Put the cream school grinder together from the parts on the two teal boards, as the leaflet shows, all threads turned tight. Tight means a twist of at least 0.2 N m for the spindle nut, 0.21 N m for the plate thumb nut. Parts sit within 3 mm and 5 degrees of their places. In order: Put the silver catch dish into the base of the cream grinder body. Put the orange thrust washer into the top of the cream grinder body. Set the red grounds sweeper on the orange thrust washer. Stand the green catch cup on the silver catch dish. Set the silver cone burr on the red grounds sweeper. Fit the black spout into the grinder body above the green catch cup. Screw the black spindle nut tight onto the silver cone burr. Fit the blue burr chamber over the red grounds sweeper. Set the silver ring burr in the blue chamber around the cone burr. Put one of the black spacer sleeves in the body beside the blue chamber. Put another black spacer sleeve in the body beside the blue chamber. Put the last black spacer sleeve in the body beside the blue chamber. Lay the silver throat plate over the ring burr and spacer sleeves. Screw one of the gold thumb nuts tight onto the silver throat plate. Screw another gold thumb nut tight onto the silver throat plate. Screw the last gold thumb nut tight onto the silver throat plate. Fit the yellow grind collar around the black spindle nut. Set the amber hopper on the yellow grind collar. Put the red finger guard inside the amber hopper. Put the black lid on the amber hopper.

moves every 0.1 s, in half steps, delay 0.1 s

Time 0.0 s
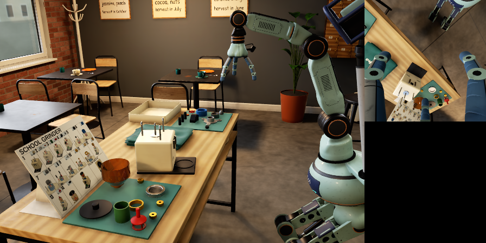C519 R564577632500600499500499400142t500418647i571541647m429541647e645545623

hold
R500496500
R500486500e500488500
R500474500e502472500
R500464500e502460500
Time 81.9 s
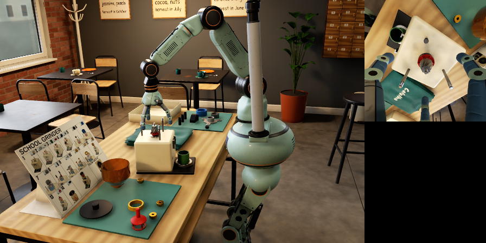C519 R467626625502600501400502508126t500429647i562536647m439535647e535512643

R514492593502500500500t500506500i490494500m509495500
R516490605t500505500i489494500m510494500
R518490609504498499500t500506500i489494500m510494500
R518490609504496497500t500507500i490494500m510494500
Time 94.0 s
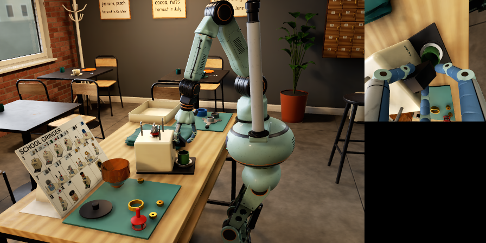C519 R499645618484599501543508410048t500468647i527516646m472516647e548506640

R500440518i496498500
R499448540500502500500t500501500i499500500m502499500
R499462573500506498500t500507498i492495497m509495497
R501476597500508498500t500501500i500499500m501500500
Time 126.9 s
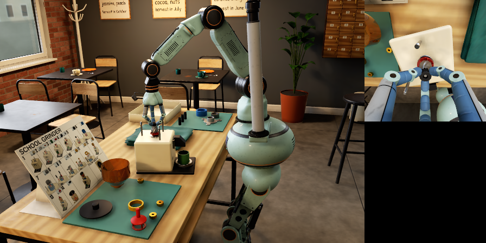C519 R467626621500600499584500555018t500483646i515509646m484509646e535512641

R500500500500504500500t500497500i503502500m497501500
R500500500t500496500m497502500
hold
Rt500498500i502501500m499500500
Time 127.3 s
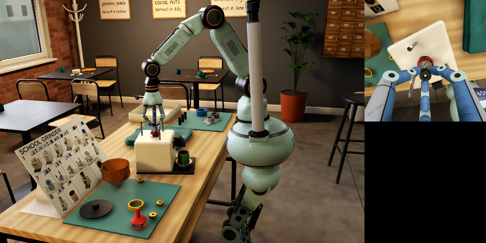C519 R467626621500600499586500550025t500480646i518510646m481510646e535512641

Rt500498500i502501500m499500500
R500500500500492500500m499501500
R500500500500450500500i501501500
R500500500500406500500t500499500m499501501
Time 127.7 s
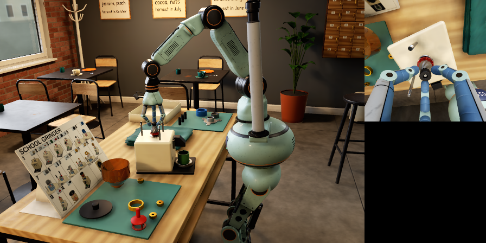C519 R467626621500600499577500564029t500477646i520511647m480511646e535512641

R500500500500386500500
R500500500500382500500
R500500500500380500500
R500500500500382500500
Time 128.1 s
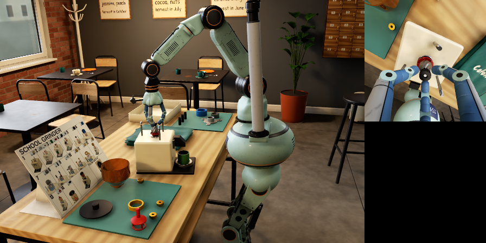C519 R467626621501600499511501599030t500477646i520512647m479512647e535512641

R500500500500384500500
R500500500500384500500
R500500500500384500500
R500500500500382500500
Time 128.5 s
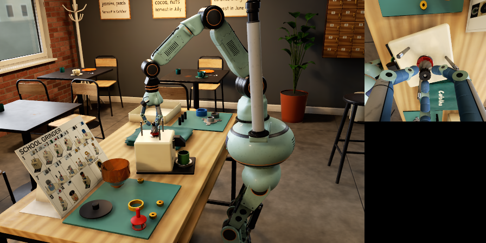C519 R467626621501600500422501562031t500477646i520512647m479512647e535512641

R500500500500382500500
R500500500500382500500
R500500500500382500500
R500500500500382500500
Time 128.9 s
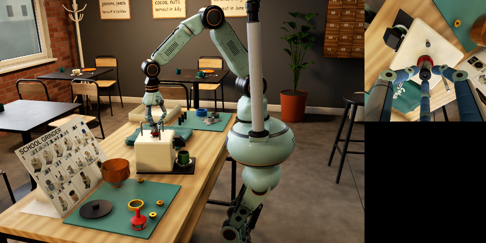C519 R467626621500600500401500489031t500477646i520512647m479512647e535512641

R500500500500384500500
R500500500500382500500
R500500500502382500500
R500500500502380500500
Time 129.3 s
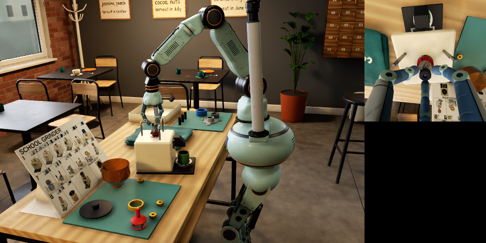C519 R467626621500600500456500410031t500477646i520512647m479512647e535512641

R500500500500382500500
R500500500500390500500
R500502500500432500500
R500504500500476500500
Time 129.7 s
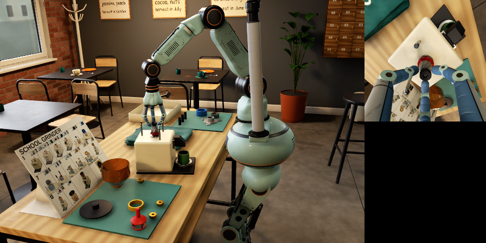C519 R467626621500600500528500404031t500477646i520512647m479512647e535512641

R500502500500496500500
hold
hold
Rt500504500i496497500m505497500
hold
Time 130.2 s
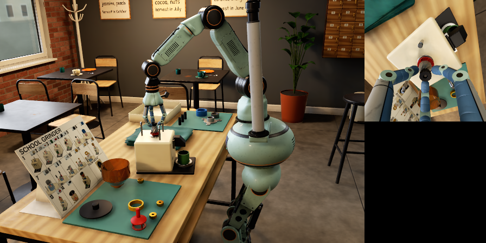C519 R467627621500600500530500404030t500477646i520512647m479512647e535512641

Rt500504500i496497500m505497500
Rt500504500i495498500m504498500
Rt500501500i498499499m502499499
Rt500510495i486492492m515492491
Rt500519489i474485482m526485481
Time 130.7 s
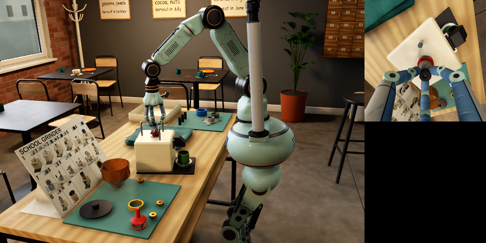C519 R467627621500600500529500404021t500481647i517509647m484509647e535512641

Rt500523486i470483478m530483477
R500500500500526500500t500523486i469483477m531483477
R500498500500574500500t500524485i468483475m532483475
R500498500500606500500i467483475
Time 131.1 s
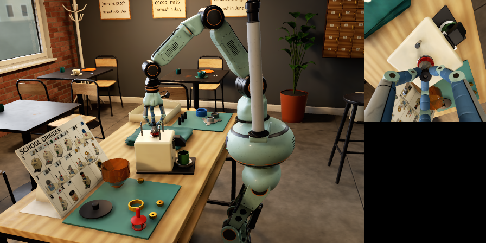C519 R467627621500600500514500401017t500484645i516507646m486508646e535512641

R500498500500614500500
R500498500500616500500m532482475
R500498498500616500500
R500498498500616500500
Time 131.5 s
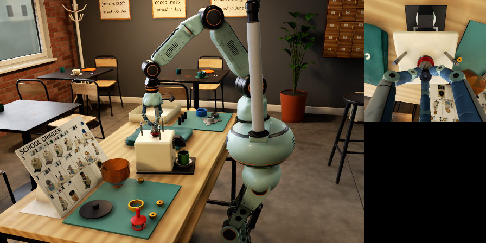C519 R467627621500600500434501425017t500484645i516507646m486508646e535512641

R500498498500616500500
R500498498500618500500
R500498500500618500500
R500498500500618500500
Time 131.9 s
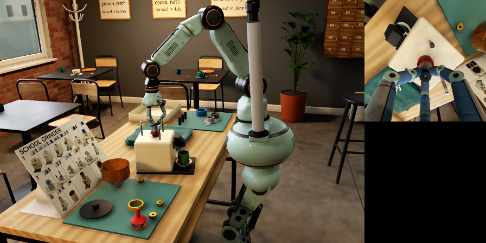C519 R467627621501600500401501515017t500484645i516507646m486508646e534512641

R498498498500614500500i466484474
R498498498500616500500
R498498500500616500500
R498498500500600500500
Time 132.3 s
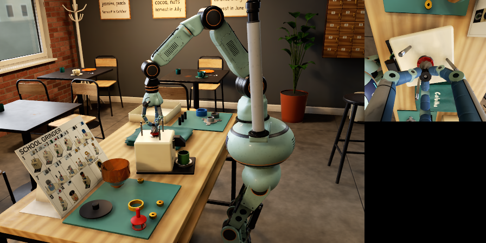C519 R467627621501600500439501579017t500484645i516507646m486508646e534513641

R498498500500572500500
R498496500500554500500i465487474m530480475
R498496500500546500500
R496498501500548500500i463490474m528479476
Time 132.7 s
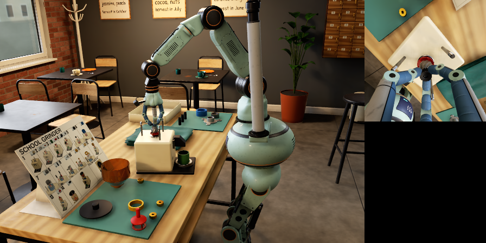C519 R468627621501600499487501599017t500484645i517505646m488510645e534512641

R496498501500548500500
R498496500500546502500
R498498500500546502500i462491474m527477476
R498498502500546500500
